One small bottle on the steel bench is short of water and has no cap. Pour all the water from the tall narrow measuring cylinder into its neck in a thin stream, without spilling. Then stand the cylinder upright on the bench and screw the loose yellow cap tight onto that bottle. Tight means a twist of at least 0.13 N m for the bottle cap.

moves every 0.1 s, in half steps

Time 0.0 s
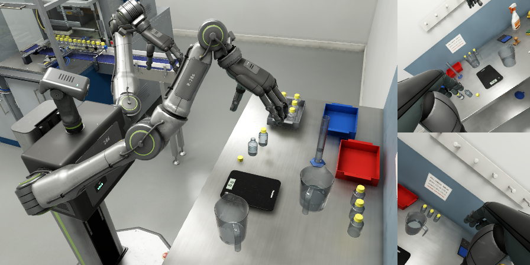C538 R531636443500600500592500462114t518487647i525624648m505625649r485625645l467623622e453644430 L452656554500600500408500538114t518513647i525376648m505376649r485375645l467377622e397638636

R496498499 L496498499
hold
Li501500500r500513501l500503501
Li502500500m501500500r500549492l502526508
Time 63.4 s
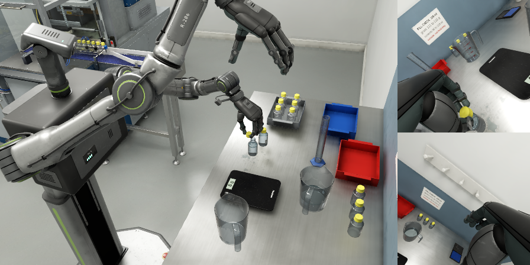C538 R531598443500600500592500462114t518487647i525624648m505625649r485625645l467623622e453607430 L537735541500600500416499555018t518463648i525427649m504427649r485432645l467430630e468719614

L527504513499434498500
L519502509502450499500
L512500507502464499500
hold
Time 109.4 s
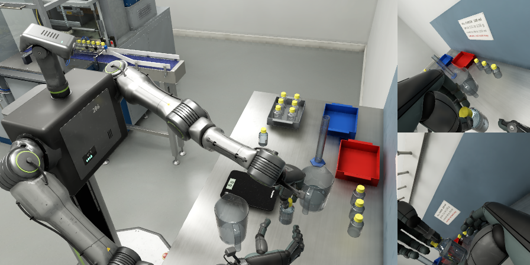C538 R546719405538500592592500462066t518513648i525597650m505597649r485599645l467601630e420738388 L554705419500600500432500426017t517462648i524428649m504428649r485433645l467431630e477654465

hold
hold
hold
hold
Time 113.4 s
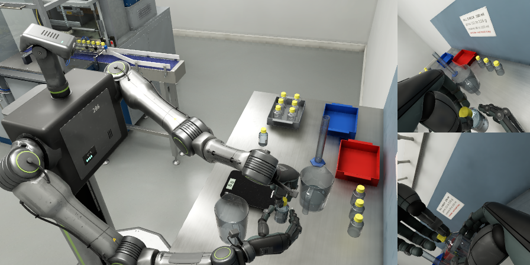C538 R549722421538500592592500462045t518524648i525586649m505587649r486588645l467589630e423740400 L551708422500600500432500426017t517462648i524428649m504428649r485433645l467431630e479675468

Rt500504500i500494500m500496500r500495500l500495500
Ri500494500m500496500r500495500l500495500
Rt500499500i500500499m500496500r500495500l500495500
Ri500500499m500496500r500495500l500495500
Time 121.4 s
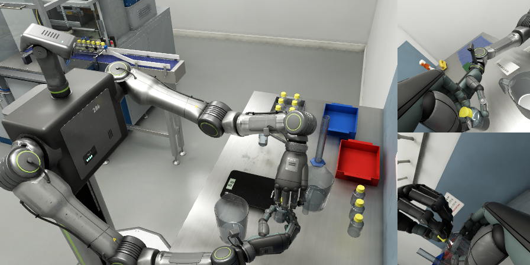C538 R550722421538500592592500462036t519526648i525581649m505580649r485579645l468578630e423740400 L549708423500600500534500594018t516464649i525428649m505427649r485433645l467431630e500679496

Lt500500499i500500499
Lt500500499i499500499m500499499r500498500l500498500
Lt500501500i500499500m500498500r500497500l500497500
Lt500505500i500494500m500494500r500493500l500493500
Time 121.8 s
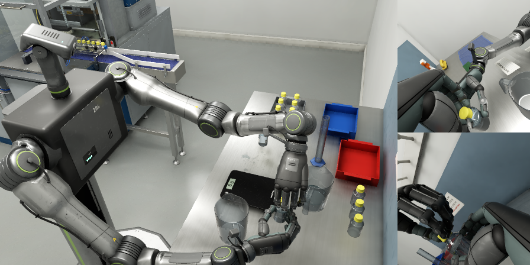C538 R550722421538500592592500462036t519526648i525581649m505580649r485579645l468578630e423740400 L549708423500600500534500594022t516465648i526427649m506425649r485431645l467429630e500679496

Lt501507500i500490500m499492500r500490500l500491500
Lt501504500i499493500m499495500r500489500l501490500
Lt501501500i499498500m500499500l500493500
Lm500501500l500496500
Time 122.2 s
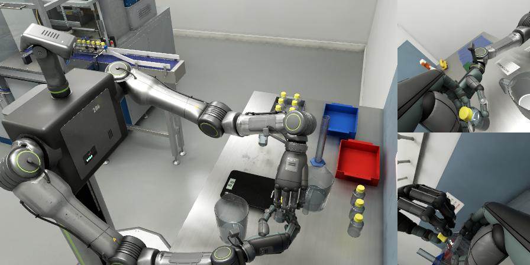C538 R550722421538500592592500462036t519526648i525581649m505580649r485579645l468578630e423740400 L549708423500600500534500594035t517471648i525418649m505418649r485419645l467417630e500679496

hold
hold
hold
hold
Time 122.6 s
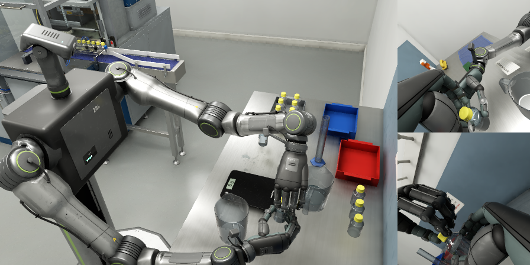C538 R550722421538500592592500462036t519526648i525581649m505580649r485579645l468578630e423740400 L549708423500600500534500594033t517470648i525419649m505419649r485418645l467416630e500679496

hold
hold
hold
hold
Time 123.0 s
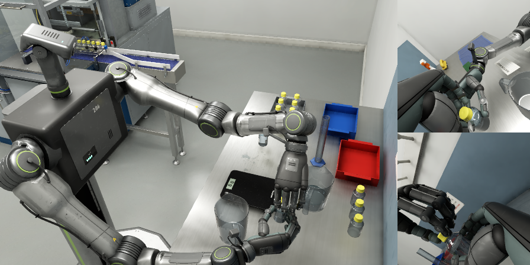C538 R550722421538500592592500462036t519526648i525581649m505580649r485579645l468578630e423740400 L549708423500600500534500594033t517470648i525419649m505419649r485418645l467416630e500679496

hold
hold
hold
hold
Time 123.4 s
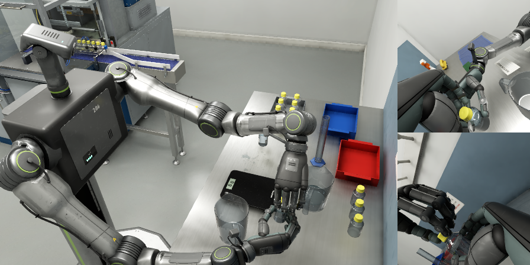C538 R550722421538500592592500462036t519526648i525581649m505580649r485579645l468578630e423740400 L549708423500600500534500594033t517470648i525419649m505419649r485418645l467416630e500679496

hold
hold
L496498501500478500500
L496498501500454500500
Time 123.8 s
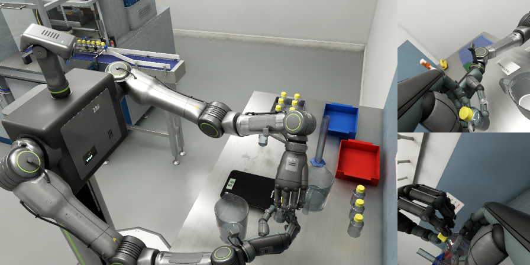C538 R550722421538500592592500462036t519526648i525581649m505580649r485579645l468578630e423740400 L550708423500600500532500595033t517470648i525419649m505419649r485418645l467416630e500680496

L496498501500430500500
L497496503499414498500
L496496501499406498500
L496498499500396500500
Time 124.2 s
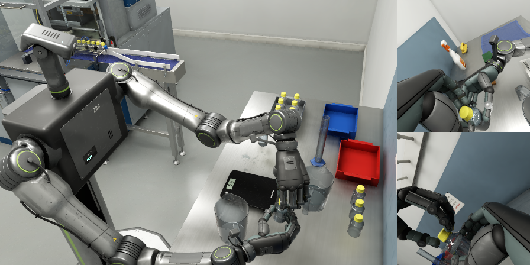C538 R550722421538500592592500462036t519526648i525581649m505580649r485579645l468578630e423740400 L550708423500600500488500599033t517470648i525419649m505419649r485418645l467416630e496695498

L496498499500388500500
L496498499500380500500
L498496499499376498500
L498496499499372498500
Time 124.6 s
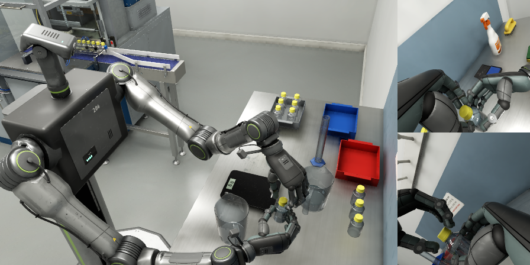C538 R550722421538500592592500462036t519526648i525581649m505580649r485579645l468578630e423740400 L550708423499600500430499571033t517470648i525419649m505419649r485418645l467416630e488705492

Rt500521495m501495499 L498496499501368498500
L498496499502368499500
L498496499504372499500
L498496501504378499500
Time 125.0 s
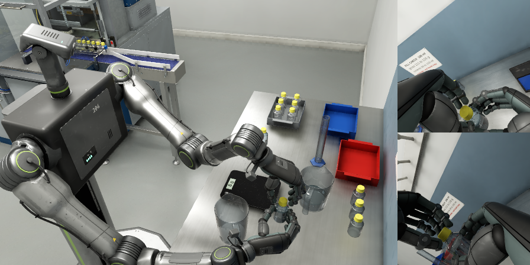C538 R549722421538500592592500462036t518526648i525581649m506580649r485579645l468578630e423740400 L550708422498600499400499505033t517470648i525419649m505419649r485418645l467416630e479702480

L498496501503390497500t501497500i500502500m500502500r500502500l500502500
L499496502503404497500t501495499i500501500m500501500
L499496504504426499500t500498500m500501500r500501500
L499496504502454499500t500497500i500503500m500504500r500503500l500504500
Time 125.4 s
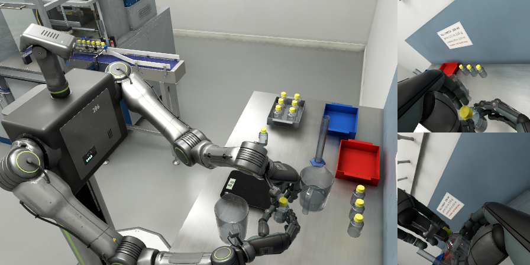C538 R549722421538500592592500462036t518526648i525581649m506580649r485579645l468578630e423740400 L550708422500600500414499450029t518467648i525420649m505420649r485420645l467418630e478689472

Lt500497500i500504500m500505500r500505500l500505500
L497498505t500496500i500504500m500505500l500506500
Lt500496500i500504500m500505500r500505500l500506500
Li501500500m500505500r500505500l500506500
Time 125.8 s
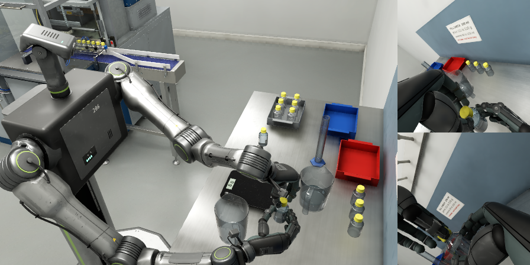C538 R549722421538500592592500462036t518526648i525581649m506580649r485579645l468578630e423740400 L550708422500600500419500442021t518464648i525424649m505426649r485425645l467425630e478685471

Lt500499500i500501500m500501500r500505500
Lt501489497i500506499m500502499
Lt502479493i499511497m500505497r500502500
Lt502478492i499511496m500506497
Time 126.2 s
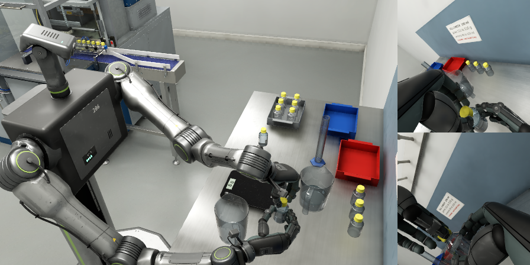C538 R549722421538500592592500462036t518526648i525581649m506580649r485579645l468578630e423740400 L550708422500600500419500442018t518461648i525425649m505427649r485430645l467429630e478685471

Lt501482495i499511497m500507498r500501500
Lt501484495m501507497r500502500l501501500
Lr500501500
Lm501507497
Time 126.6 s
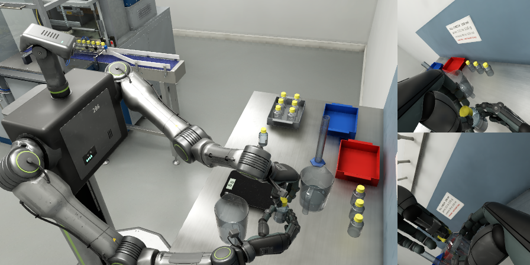C538 R549722421538500592592500462036t518526648i525581649m506580649r485579645l468578630e423740400 L550708422500600500419500442017t518461647i525425650m505427649r485432645l467429630e478685471

hold
hold
hold
hold
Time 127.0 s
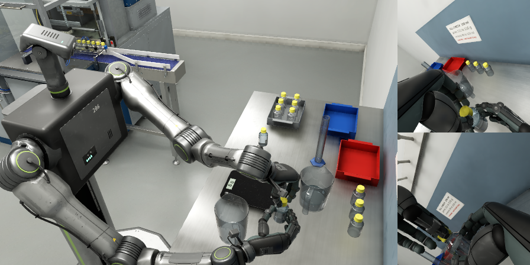C538 R549722421538500592592500462036t518526648i525581649m506580649r485579645l468578630e423740400 L550708422500600500419500442017t518461647i525425650m505427649r485432645l468430630e478685471

L499498504
hold
hold
hold
